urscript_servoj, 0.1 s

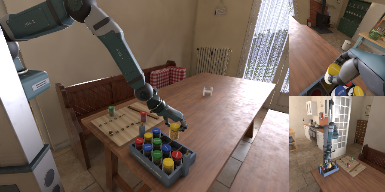R joints 95 64 90 -15 32, 38 -655 905, 31 -18 -93, -50 -87 0, 39, tips 15 19 124, 24 74 125, 6 74 125. Torso joints 793. Base. Camera -525 -482 1303, 92 -6 -39, -7 -100 -2
servoj([1.6504, 1.1108, 1.5629, -0.2614, 0.5626])
rq_move(150)
set_thumb([0.015, 0.019, 0.124])
set_index([0.024, 0.074, 0.125])
set_middle([0.006, 0.074, 0.125])
set_torso([0.793])
set_base([0.000, 0.000, 0.0000])

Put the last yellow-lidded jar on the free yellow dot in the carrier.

servoj([1.6608, 1.1284, 1.5474, -0.2636, 0.5616])
rq_move(189)
set_thumb([0.016, 0.031, 0.122])
set_index([0.023, 0.067, 0.124])
set_middle([0.006, 0.068, 0.123])
set_base([0.000, 0.000, 0.0006])
